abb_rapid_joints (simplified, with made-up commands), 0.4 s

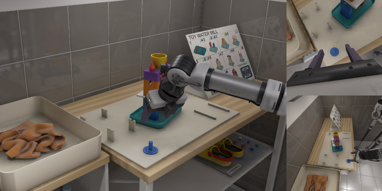R joints -114 83 84 100 74 71 42, 572 415 129, 50 -23 -83, -42 -91 0, 70. Torso joints 638. Base. Camera 28 1183 590, 57 -73 -38, -78 -62 2
MoveAbsJ [-114.4,82.7,84.3,100.1,74.3,71.4,41.9], v10, fine, tool0;
g_MoveTo 70.4;
Set_torso [638.1];
Set_base [0.0,0.0,0.0];

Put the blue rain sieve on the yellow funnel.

MoveAbsJ [-114.4,80.2,87.5,97.6,77.4,69.3,44.0], v150, fine, tool0;
Set_base [0.0,0.1,0.0];
